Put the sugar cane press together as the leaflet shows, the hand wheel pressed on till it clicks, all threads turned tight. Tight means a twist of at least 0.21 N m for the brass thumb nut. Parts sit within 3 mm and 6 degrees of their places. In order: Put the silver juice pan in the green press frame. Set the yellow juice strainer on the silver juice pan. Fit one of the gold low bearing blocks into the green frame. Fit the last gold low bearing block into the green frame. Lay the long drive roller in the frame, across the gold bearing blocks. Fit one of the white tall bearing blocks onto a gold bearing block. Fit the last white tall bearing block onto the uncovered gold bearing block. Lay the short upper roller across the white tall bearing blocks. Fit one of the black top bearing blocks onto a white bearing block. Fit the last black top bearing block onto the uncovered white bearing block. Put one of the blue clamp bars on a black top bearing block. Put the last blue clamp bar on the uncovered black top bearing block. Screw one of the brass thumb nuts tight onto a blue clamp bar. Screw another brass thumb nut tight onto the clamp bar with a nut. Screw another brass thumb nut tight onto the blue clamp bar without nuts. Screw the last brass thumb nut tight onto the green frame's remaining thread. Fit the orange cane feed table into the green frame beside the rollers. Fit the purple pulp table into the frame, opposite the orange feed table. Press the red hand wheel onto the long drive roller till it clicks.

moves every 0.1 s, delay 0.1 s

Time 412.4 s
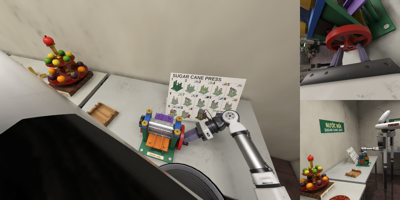C549 R539642310419558487528557577043e584613227 E534549

R517446498505500472540e518440497
R510443496505500471540e515435498
R506445495505500473540e510439499
R505451496504500477540e505446503
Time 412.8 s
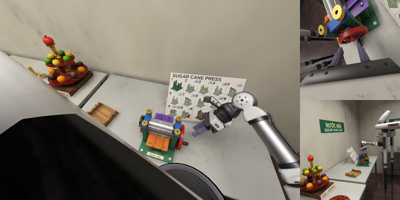C549 R546622310446584492546538580043e591590227 E534549

R504464497503500483540
R503476498501500489539
R501489499500500495500
hold
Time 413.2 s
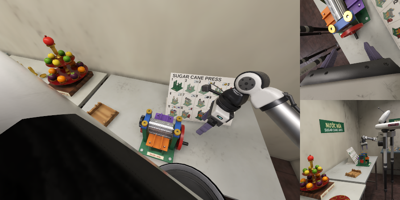C549 R547606308469595495554521581083e592573227 E534549

hold
hold
hold
R490501503501498499460
